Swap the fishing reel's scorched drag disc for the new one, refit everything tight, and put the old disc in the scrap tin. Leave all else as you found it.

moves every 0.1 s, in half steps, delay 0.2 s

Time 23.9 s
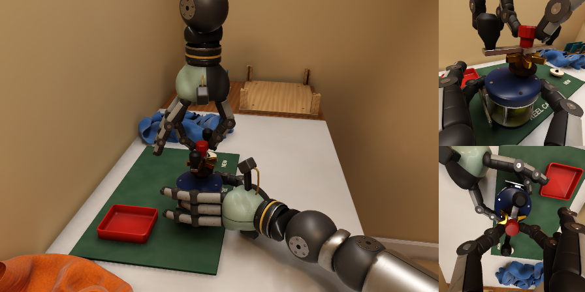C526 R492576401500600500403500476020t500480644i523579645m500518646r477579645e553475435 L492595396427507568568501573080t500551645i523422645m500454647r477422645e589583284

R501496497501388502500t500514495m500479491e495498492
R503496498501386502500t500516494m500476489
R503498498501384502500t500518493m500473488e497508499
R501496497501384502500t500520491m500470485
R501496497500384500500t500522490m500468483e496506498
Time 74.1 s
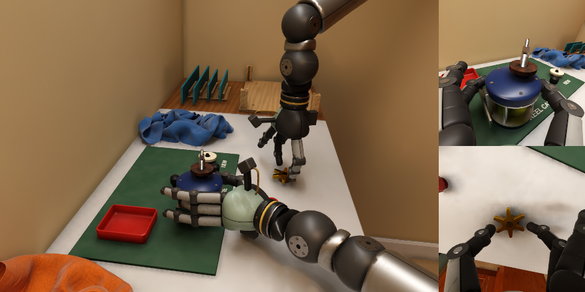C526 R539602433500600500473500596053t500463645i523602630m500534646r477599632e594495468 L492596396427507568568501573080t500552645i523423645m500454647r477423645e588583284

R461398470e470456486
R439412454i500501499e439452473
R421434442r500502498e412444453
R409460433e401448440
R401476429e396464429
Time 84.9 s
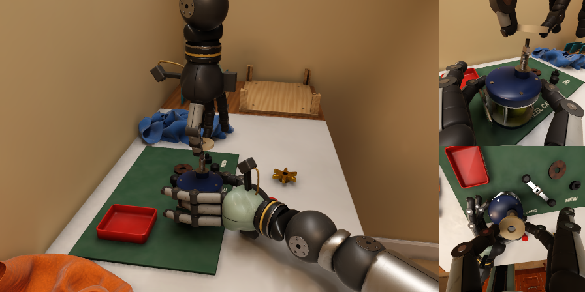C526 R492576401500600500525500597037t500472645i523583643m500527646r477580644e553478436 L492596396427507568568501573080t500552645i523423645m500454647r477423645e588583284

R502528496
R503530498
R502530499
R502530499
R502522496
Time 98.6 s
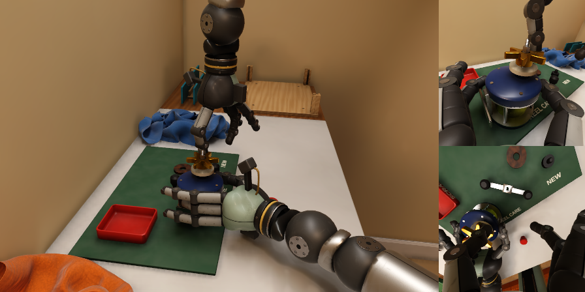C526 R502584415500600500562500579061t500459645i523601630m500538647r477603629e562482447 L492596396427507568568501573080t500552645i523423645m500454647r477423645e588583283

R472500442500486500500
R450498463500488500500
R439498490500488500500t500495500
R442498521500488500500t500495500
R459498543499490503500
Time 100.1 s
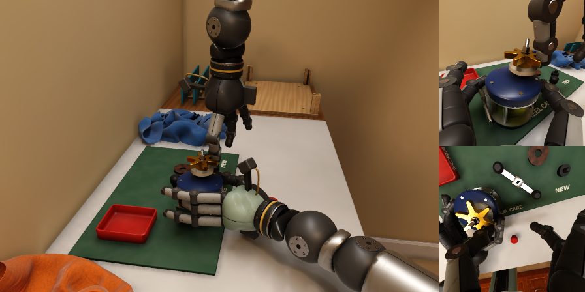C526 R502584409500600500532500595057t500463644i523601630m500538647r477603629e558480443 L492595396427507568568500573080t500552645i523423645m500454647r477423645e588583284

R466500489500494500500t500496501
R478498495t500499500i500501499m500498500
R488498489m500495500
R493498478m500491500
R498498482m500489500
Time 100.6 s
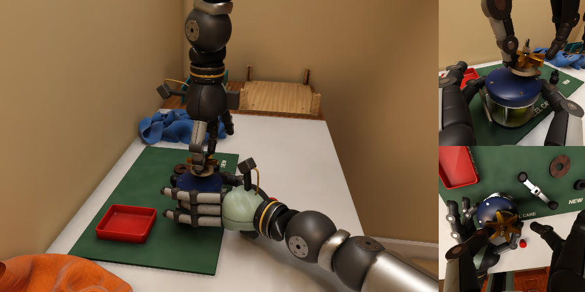C526 R493585404500600500525500597060t500460645i523601631m500538647r477603629e552481436 L492596396427507568568500573080t500552645i523423645m500454647r477423645e588583284

Ri500502498m500488500
Rm500488500
Rt500504499m500497499
Rt500512498i500499500m500489496r500496503
Rt500519496i500497502m500479491r500494505
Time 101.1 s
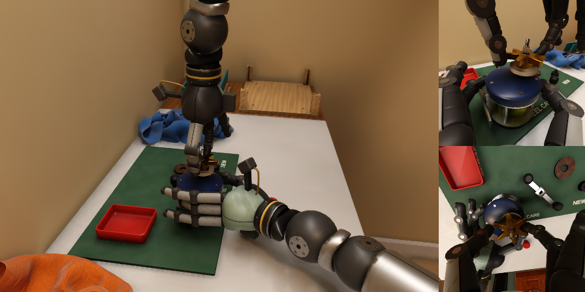C526 R492585402500600500526500597045t500461645i523600631m500523647r477603629e551481435 L492596396427507568568501573080t500552645i523423645m500454647r477423645e588583284

Rt500522495i500495504m500472488r500494505
Ri500495504r500494505
R501496494t500518495i500496503m500474488r500494505
Ri500497502m500473488r500493505
R501496494500506500500r500493504
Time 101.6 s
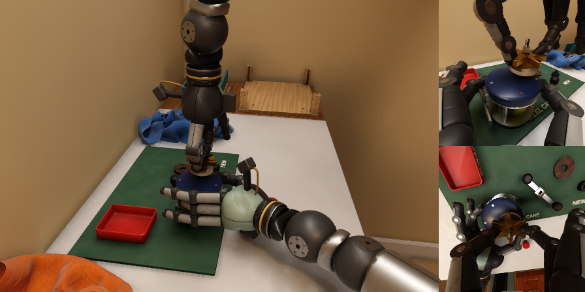C526 R492585402500600500526500597025t500473643i523592638m500516644r477595635e551481435 L492595396427507568568500573080t500552645i523423645m500454647r477423645e588583284

R501496494500518500500r500493504
R501496494500534500500i500498501r500493504
R500498493498552501500i500497502m500472487r500493504
R500498493498556501500i500497502r500493504
R501496494500546500500i500497502m500473487r500494503
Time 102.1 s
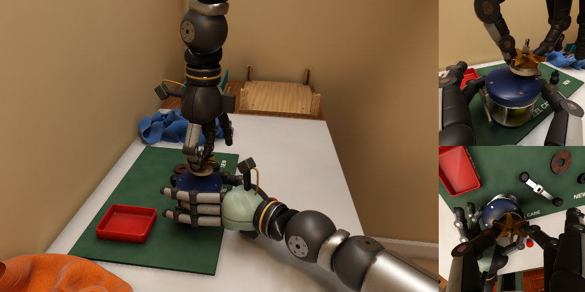C526 R492585402500600501543499590024t500475643i523588640m500517645r477585641e551482435 L492595396427507568568500573080t500552645i523423645m500454647r477423645e588583284

R498496494500534500500i500499500m500472487r500495502
R498496494498530501500
R498496494498528501500i500499500
R499496496498526501500t500515495i500497502m500472487
R498496494499520503500i500495502
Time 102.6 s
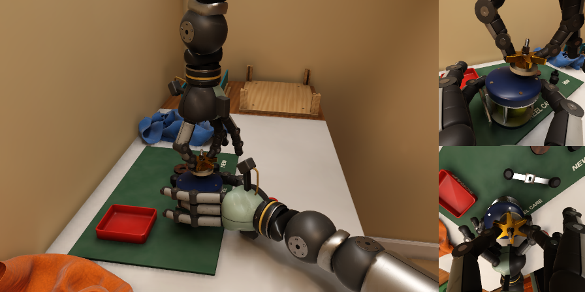C526 R493585402500600500572499569024t500475643i523586642m500517645r477577645e551485436 L492595396428507569569500573080t500552645i523423645m500454647r477423645e588583283

hold
hold
Ri500497501
hold
R498496497500500500500
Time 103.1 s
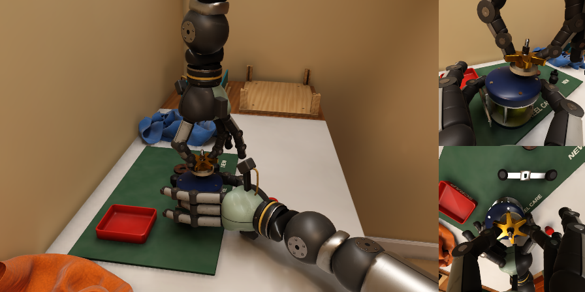C526 R493585402500600500579500562024t500475643i523580644m500517645r477577645e551485436 L492595396428507569569500572080t500552645i523423645m500454647r477423645e587583283

R497496495500494500500
R497496495498490501500t500508498m500485495
R499498496499486503500t500499500i500501500m500499500
R499498496499490503500m500501500
R499498496500496500500t500499500
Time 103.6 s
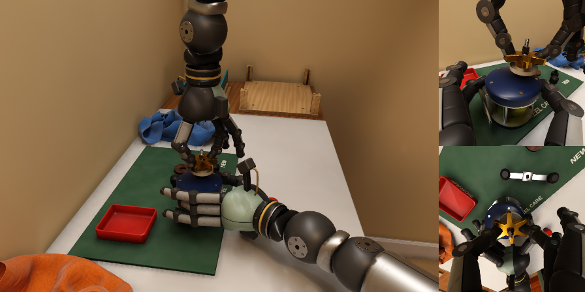C526 R493585402500600500573500568025t500475643i523578645m500518646r477577645e551485436 L492596396427507568569500573080t500552645i523423645m500454647r477423645e588583283

R499490496500498500500t500499500
R501478497t500498500m500499499
R502462499t500500499m500496499e503478498
R503446501t500501500e505470497
R507446510500502500500i500506497m500499500r500507497e509474503
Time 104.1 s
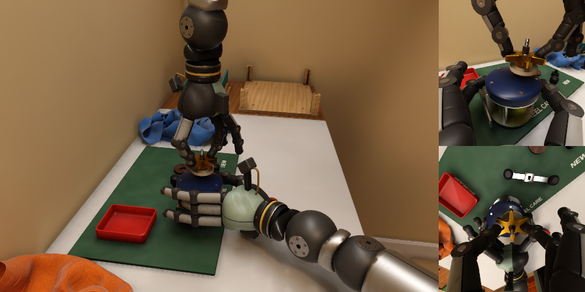C526 R492581401500600500572500570029t500473643i523579645m500520645r477577645e552482436 L492596396427507568568500573080t500552645i523423645m500454647r477423645e588583284

R510456527500506500500t500500501i500513492m500504501r500516491e516482513
R515474552500510500500t500500501i500514492m500506501r500517491e525492527
R520498578500514500500t500500501i500513491m500505501r500516490e532504539
R520524590500516500500i500511492r500511492e535516542
R520548585500516500500t500500501i500509493r500507494
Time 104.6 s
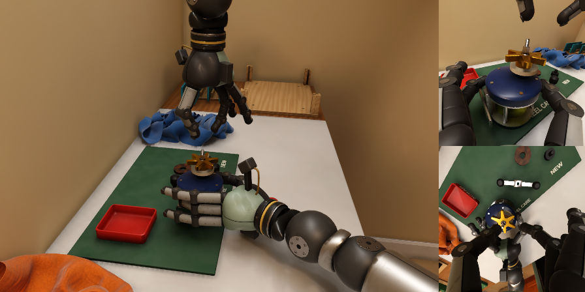C526 R495572413500600500576500564031t500474644i523593637m500523646r477595636e559478443 L492596396427507568568501573080t500552645i523423645m500454647r477423645e588583284

R517566566500514500500
R512580545r500503497
R506574524503504501500i500501499r500504497
R504552507
R503528501r500503497
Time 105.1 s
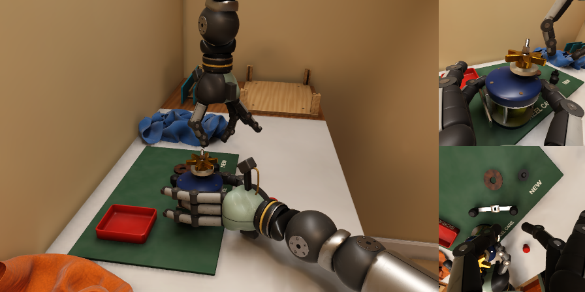C526 R498590429500600500583500556032t500474645i523602629m500524646r477600632e563488449 L492596396427507568568501573080t500552645i523423645m500454647r477423645e588583284

R503510498r500501499
Ri500502498
hold
hold
hold
R502508499500502500500
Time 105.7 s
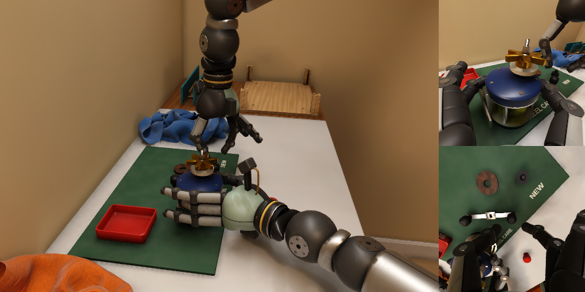C526 R499594430500600501583500556032t500474645i523601631m500524646r477603629e562490449 L492596396427507568568501573080t500552645i523423645m500454647r477423645e588583284

R502518499498504501500
R503526498
R503530498500502500500t500502500i500502498m500499500
R501528497t500505500m500496500
R501522497t500505500
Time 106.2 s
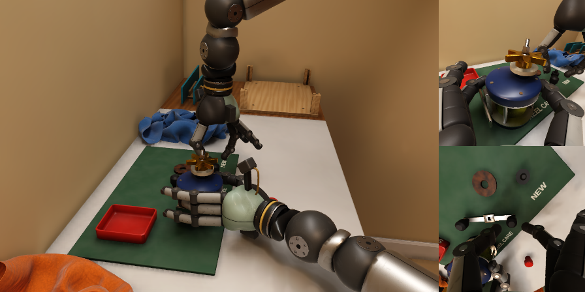C526 R499600430500600500584500555032t500474645i523601631m500524646r477603629e562493449 L492596396427507568568501573080t500552645i523423645m500454647r477423645e588583284

Rt500505500i500502498m500496500
R503500498t500505500m500496500
Rt500505500m500496500
Rt500504500m500496500
Rt500503499m500496499
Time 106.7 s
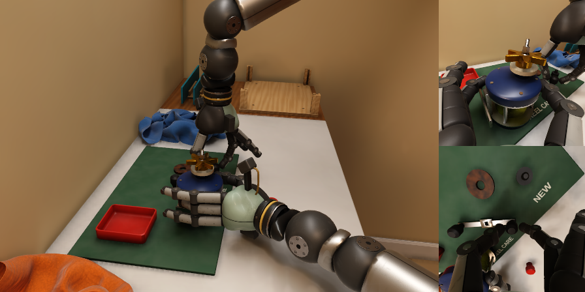C526 R499603430500600500584500554020t500481645i523600632m500518646r477603629e561495449 L492596396427507568568501573080t500552645i523423645m500454647r477423645e588583284

Rt500512495i500500499m500482492r500496504
Rt500521490i500497502m500469484r500494505
R502494499t500522489i500494505m500468482r500494505
R502482499t500523489i500495504m500468482r500494505
R502462496i500496503m500468483r500494505
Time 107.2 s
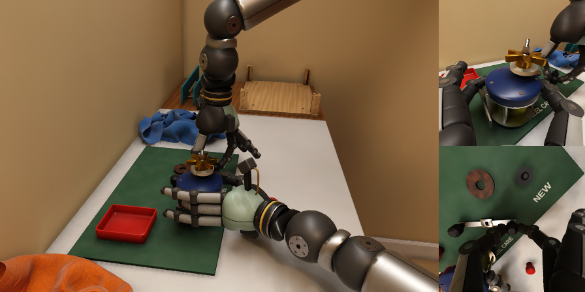C526 R499603430500600500584500554014t500483644i523594636m500515645r477598633e561494449 L492596396427507568568501573080t500552645i523423645m500454647r477423645e588583284

R501440494500498500500i500497502r500493505
R500420493500494500500i500497502r500494504e507454500
R500398488500486500500
R498388475500470500500t500522490i500498501r500495503
R495400460502448499500
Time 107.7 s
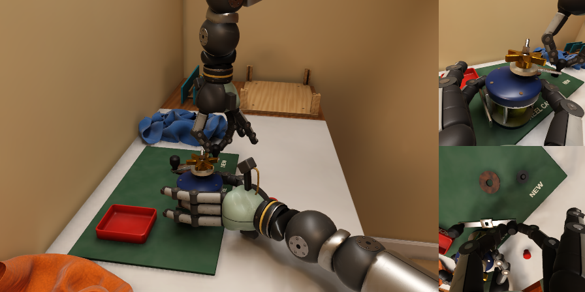C526 R498585429500600500581501559014t500484644i523589640m500515645r477589639e564484450 L492596396427507568568501573080t500552645i523423645m500454647r477423645e588583284

R491420449502432499500t500521490i500498501m500469483r500495503
R488446441500422500500i500496502r500496502
R488472446500426500500
R493496464500450500500i500496502m500469484r500497501
R498506482500474500500i500496502r500497501
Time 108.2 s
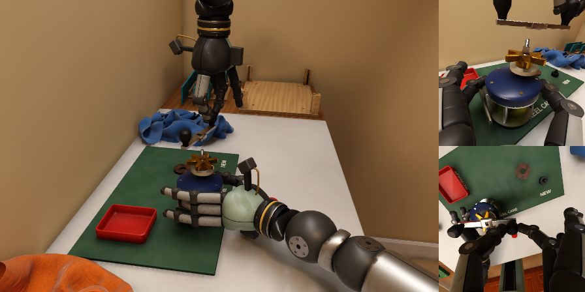C526 R495567416500600500532500595014t500484644i523585642m500515645r477583643e561473443 L492596396427507568568501573080t500552645i523423645m500454647r477423645e588583284

R502504492
Ri500496502r500496502
hold
hold
R498500501498500501500
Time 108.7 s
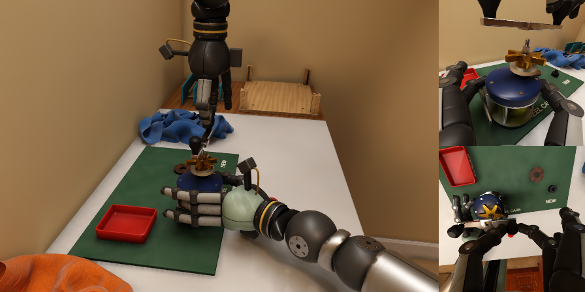C526 R495568414500600500521500598014t500484644i523580644m500515645r477579645e559473442 L492596396427507568568501573080t500552645i523423645m500454647r477423645e588583284

R498502504498498501500
R499506503
R501510497
R502510496
R503508498
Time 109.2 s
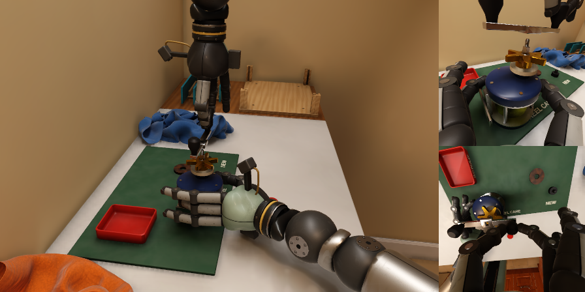C526 R494570415500600499520501598014t500484644i523580645m500515645r477578645e559474442 L492596396427507568568501573080t500552645i523423645m500454647r477423645e588583284

R506506498
R508502497
R506500498t500519491i500499500m500469484
R502500499
R499500498
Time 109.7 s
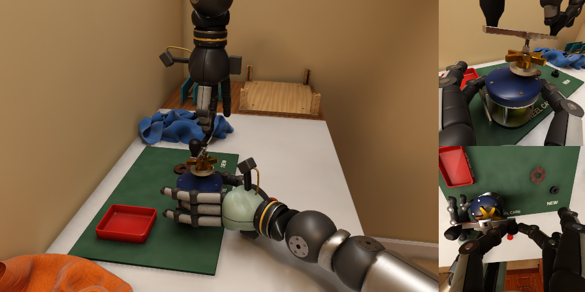C526 R495572415500600499520501598014t500484644i523579645m500516646r477578645e559475443 L492596396427507568568501573080t500552645i523423645m500454647r477423645e588583284

R496500498
R494500499
R494500499
R501500497
R507500496
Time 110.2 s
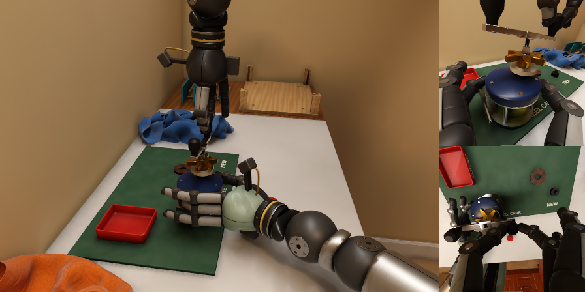C526 R493572415500600499520501598014t500485643i523578645m500516646r477578645e558476442 L492596396427507568568501573080t500552645i523423645m500454647r477423645e588583284

R509502496
R507504496
R504506495
R501504494t500517493i500499500m500468482
R501502497
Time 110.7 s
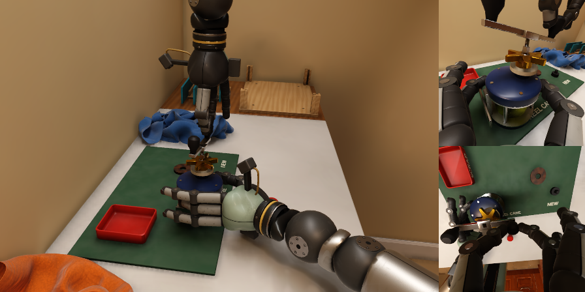C526 R494573415500600499520501598013t500485643i523579645m500516646r477578645e559476442 L492596396427507568568501573080t500552645i523423645m500454647r477423645e588583284

hold
hold
R503492501m500469483
R503486501
R503484498
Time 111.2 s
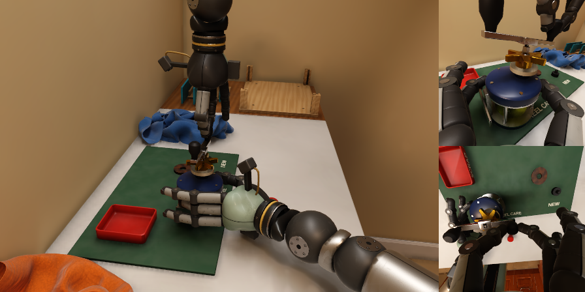C526 R494574414500600499520501598014t500484644i523577645m500516646r477578645e559476442 L492595396427507568568501573080t500552645i523423645m500454647r477423645e588583284

R503486498t500518492m500471484
R506492498m500472485
R509500499t500517493m500473486
R504502499
R502502499
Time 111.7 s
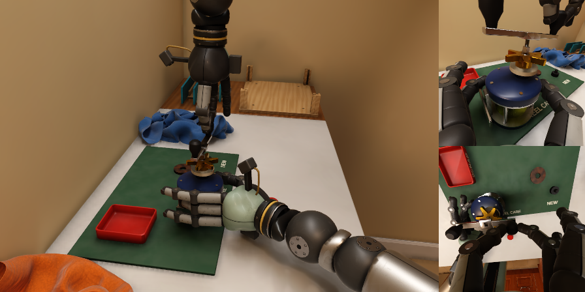C526 R495572415500600499520501598014t500484644i523577645m500515646r477578645e560475443 L492596396427507568568501573080t500552645i523423645m500454647r477423645e588583284

R499500498
R496500498
R494500499
R494500499
R501502497
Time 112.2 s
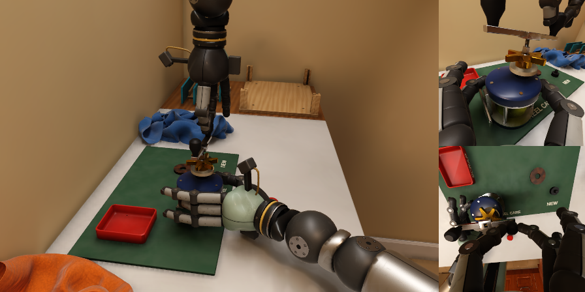C526 R494572415500600499520501598014t500484644i523577645m500515646r477578645e559476442 L492596396427507568568501573080t500552645i523423645m500454647r477423645e588583284

R508502497t500516494m500474487
R508504497e499498498
R507504496
R503504493t500514494
R499504496t500513495m500475487
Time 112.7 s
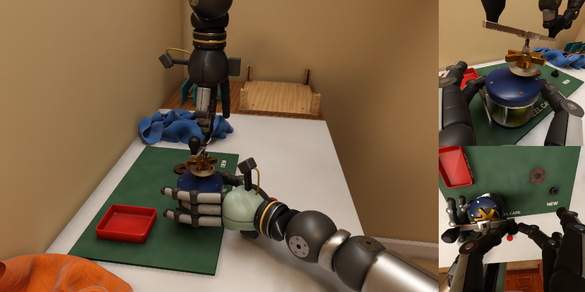C526 R494573415500600499520501598014t500485644i523577645m500516646r477578645e559475442 L492596396427507568568501573080t500552645i523423645m500454647r477423645e588583284

Rt500512495m500476488
Rt500512496
R504498499
Rm500477489
Rt500512495m500478489
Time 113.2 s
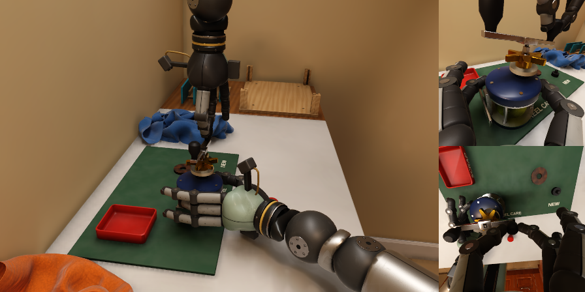C526 R494574414500600499520501598014t500484644i523577645m500516646r477578645e559476442 L492595396427507568568501573080t500552645i523423645m500454647r477423645e588583284

R502492499
R503488498m500479490
R503484498
R503484498t500515494m500478489 L501498497502500499500
R506492498t500516493m500476488
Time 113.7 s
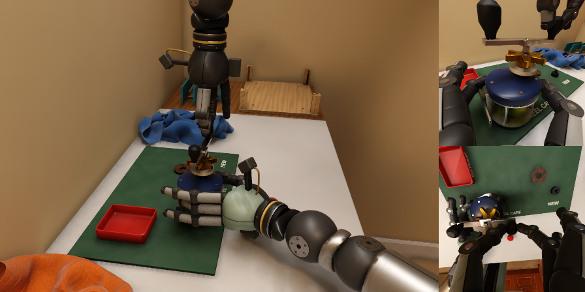C526 R494572414500600499520501598014t500482645i523577645m500515646r477578645e559475442 L492595396427507568568501573080t500552645i523423645m500454647r477423645e588583284

R509502499
hold
R500500500t500516493
R497500499t500517493m500475487
R497500499
